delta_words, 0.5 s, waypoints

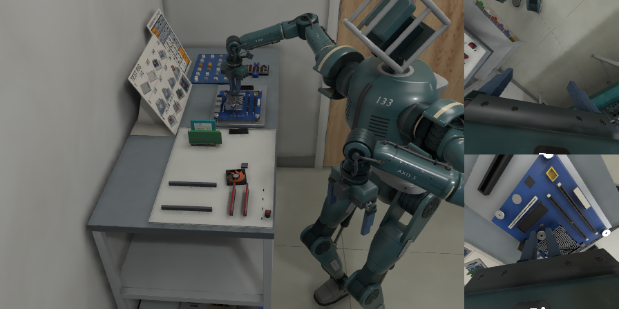R -26 975 1697, 0 100 0, 80 0 -61, 18. L 250 802 775, 0 100 0, 50 0 -87, 110. Base. Camera 1916, -3 62 79, 100 4 0

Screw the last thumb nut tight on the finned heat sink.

R up 1 near 1 cw 25 close 8 L right 0 B500500500
